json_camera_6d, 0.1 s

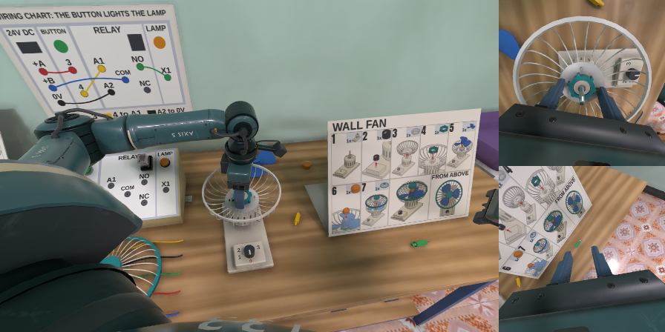R 418 98 383, 36 26 90, 82 38 -44, 36. L -19 69 581, -2 75 66, -11 66 -75, 62. Base. Head 34 41. Camera 544, 0 -75 -66
{"right": {"position": [0.418, 0.098, 0.383], "rotation": [0.454, -0.887, 0.082, 0.817, 0.378, -0.435], "gripper": 0.036}, "left": {"position": [-0.019, 0.069, 0.581], "rotation": [0.994, 0.082, -0.070, -0.107, 0.658, -0.745], "gripper": 0.062}, "base": [0.000, 0.000, 0.000], "head": [0.601, 0.720]}

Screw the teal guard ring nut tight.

{"right": {"position": [0.418, 0.098, 0.383], "rotation": [0.454, -0.887, 0.082, 0.817, 0.378, -0.435], "gripper": 0.036}, "left": {"position": [-0.019, 0.070, 0.581], "rotation": [0.942, -0.216, 0.256, 0.335, 0.630, -0.700], "gripper": 0.062}, "base": [0.000, 0.000, 0.000], "head": [0.601, 0.720]}
